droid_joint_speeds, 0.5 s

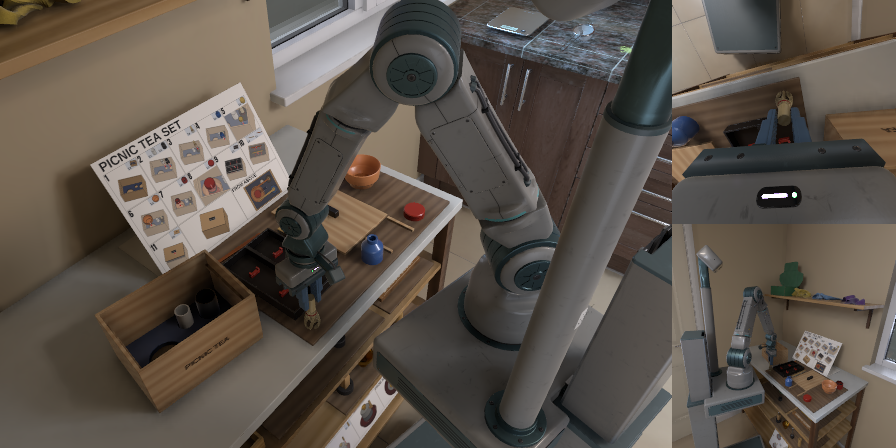R joints -55 25 -16 134 18 23 19, 334 232 87, 0 1 -100, -7 100 0, 20. Torso joints 597. Base. Camera -226 583 892, 59 -44 -68, -62 -78 -3

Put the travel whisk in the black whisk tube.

[-0.08, -0.15, -0.09, -0.01, -0.09, 0.15, 0.08, 1.00, 0.000, 0.000, 0.000, 0.000]
